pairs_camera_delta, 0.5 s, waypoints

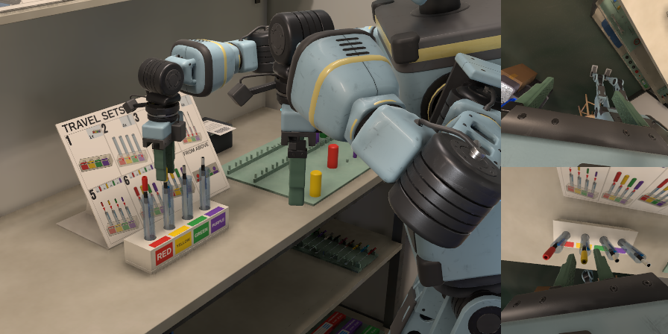R -182 9 1514, -1 92 39, 28 -38 88, 34. L 67 17 1032, -1 92 40, 5 -40 92, 110. Base. Camera 807, 1 -92 -40

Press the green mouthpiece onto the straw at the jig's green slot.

R: position x=+1 y=-17 z=-6 | L: position x=+0 y=+0 z=+0
